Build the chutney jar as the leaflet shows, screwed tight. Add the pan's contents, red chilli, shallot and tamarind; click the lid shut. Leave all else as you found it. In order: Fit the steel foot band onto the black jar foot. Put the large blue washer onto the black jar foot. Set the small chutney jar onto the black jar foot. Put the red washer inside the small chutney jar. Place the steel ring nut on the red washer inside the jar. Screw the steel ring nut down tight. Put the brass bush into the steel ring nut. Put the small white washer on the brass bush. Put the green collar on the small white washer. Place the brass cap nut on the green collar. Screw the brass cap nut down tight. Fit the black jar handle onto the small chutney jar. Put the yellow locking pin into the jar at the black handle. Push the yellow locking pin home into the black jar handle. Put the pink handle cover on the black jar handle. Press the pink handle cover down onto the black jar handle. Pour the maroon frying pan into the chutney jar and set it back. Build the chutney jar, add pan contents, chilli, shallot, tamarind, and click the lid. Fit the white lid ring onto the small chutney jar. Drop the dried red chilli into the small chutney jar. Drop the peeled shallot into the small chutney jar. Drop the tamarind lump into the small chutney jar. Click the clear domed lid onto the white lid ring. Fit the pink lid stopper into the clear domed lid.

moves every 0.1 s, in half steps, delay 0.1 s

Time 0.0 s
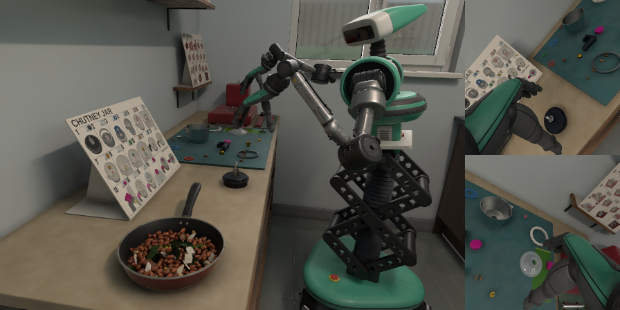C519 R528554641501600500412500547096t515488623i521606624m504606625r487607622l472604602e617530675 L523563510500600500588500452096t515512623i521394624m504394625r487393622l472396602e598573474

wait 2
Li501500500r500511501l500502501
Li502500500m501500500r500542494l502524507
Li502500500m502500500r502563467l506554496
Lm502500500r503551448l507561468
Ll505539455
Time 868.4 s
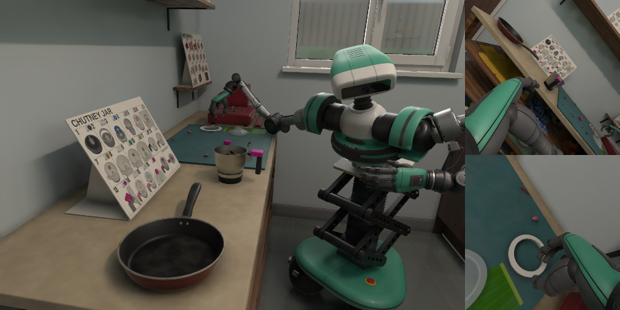C519 R486592688501600501406501466031t515524624i524570625m506570625r490540566l479539560e562595667 L616586484446504584584498554096t515522618i521385619m504384620r487384617l472388596e721536486

hold
hold
hold
hold
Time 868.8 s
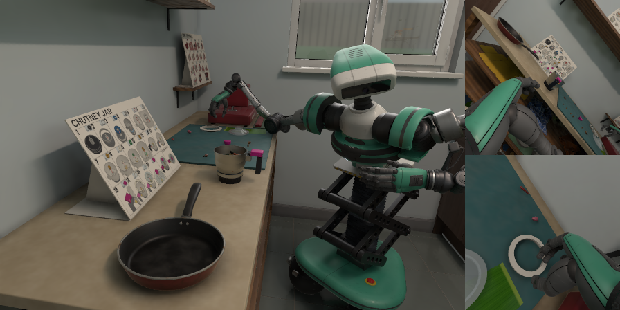C519 R486592688501600501406501466031t515524624i524570625m506570625r490540566l479539560e562595667 L616586484446504584584498554096t515522618i521385619m504384620r487384617l472388596e721536486

hold
hold
hold
hold
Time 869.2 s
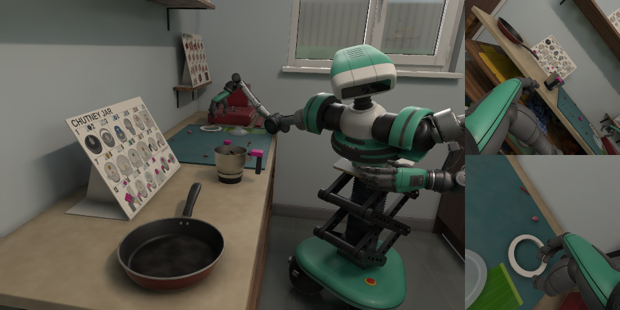C519 R486592688501600501406501466031t515524624i524570625m506570625r490540566l479539560e562595667 L616586484446504584584498554096t515522618i521385619m504384620r487384617l472388596e721536486

hold
hold
hold
hold
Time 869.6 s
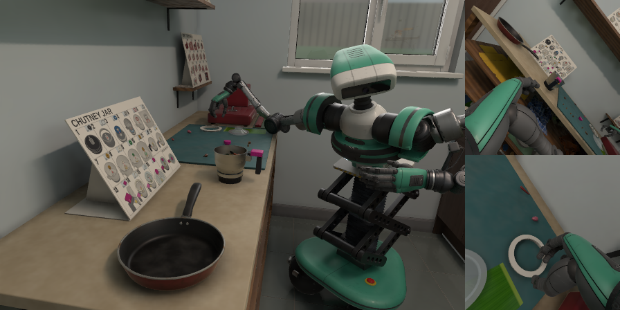C519 R486592688501600501406501466031t515524624i524570625m506570625r490540566l479539560e562595667 L616586484446504584584498554096t515522618i521385619m504384620r487384617l472388596e721536486

hold
hold
hold
hold
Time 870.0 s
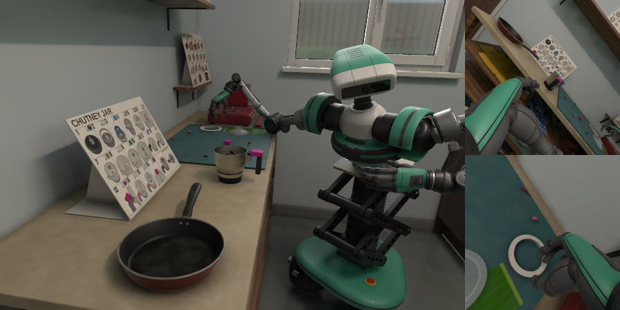C519 R486592688501600501406501466031t515524624i524570625m506570625r490540566l479539560e562595667 L616586484446504584584498554096t515522618i521385619m504384620r487384617l472388596e721536486

hold
hold
hold
hold
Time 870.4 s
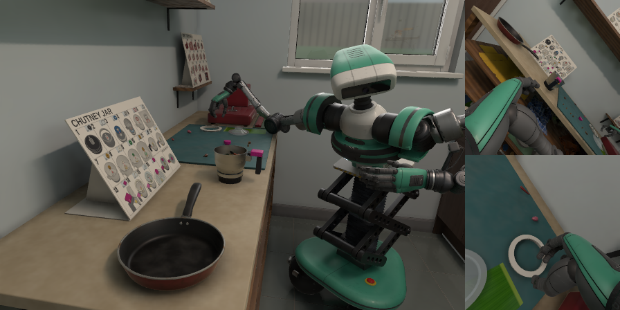C519 R486592688501600501406501466031t515524624i524570625m506570625r490540566l479539560e562595667 L616586484446504584584498554096t515522618i521385619m504384620r487384617l472388596e721536486

hold
hold
hold
hold
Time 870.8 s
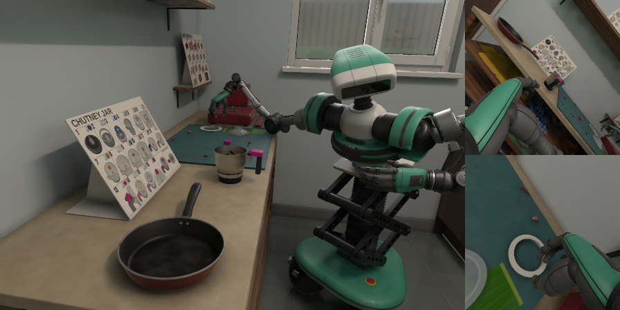C519 R486592688501600501406501466031t515524624i524570625m506570625r490540566l479539560e562595667 L616586484446504584584498554096t515522618i521385619m504384620r487384617l472388596e721536486

hold
hold
hold
Re511496511
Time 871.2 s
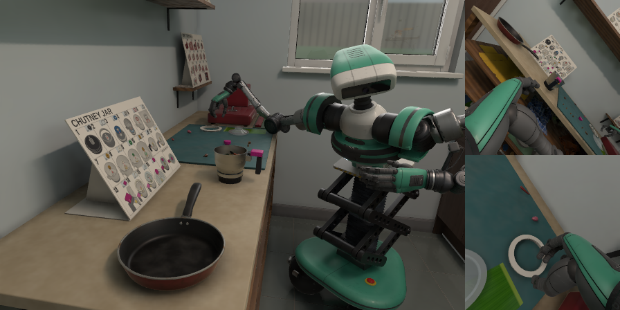C519 R486592688501600501406501466031t515524624i524570625m506570625r490540566l479539560e562595667 L616586484446504584584498554096t515522618i521385619m504384620r487384617l472388596e721536486

Re524492520
Re526486524
R500498500e526484522
R500500498e526482522
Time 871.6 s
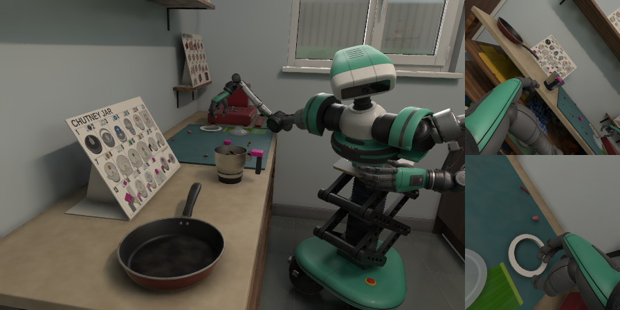C519 R486592688501600501406501466031t515524624i524570625m506570625r490540566l479539560e565594671 L616586484446504584584498554096t515522618i521385619m504384620r487384617l472388596e721536486

Re526480522
Re524480520
R500502500e524478520
R500502498e524478518
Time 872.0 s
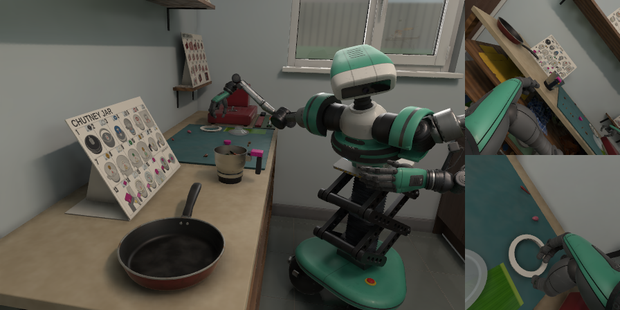C519 R486592688501600501406501466031t515524624i524570625m506570625r490540566l479539560e571590675 L616586484446504584584498554096t515522618i521385619m504384620r487384617l472388596e721536486

Re521478516
Re519478514
Re519474514
R500500500e519470514
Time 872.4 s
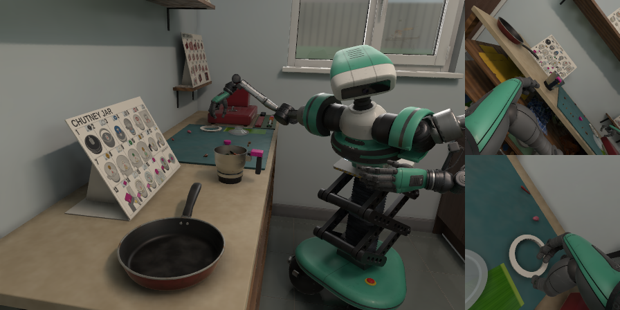C519 R485592688501600501406501466031t515524624i524570625m506570625r490540566l479539560e575585679 L616586484446504584584498554096t515522618i521385619m504384620r487384617l472388596e721536486

R500502500e521470514
Re519472512
Re517468509
R500500500498500500500e517466509
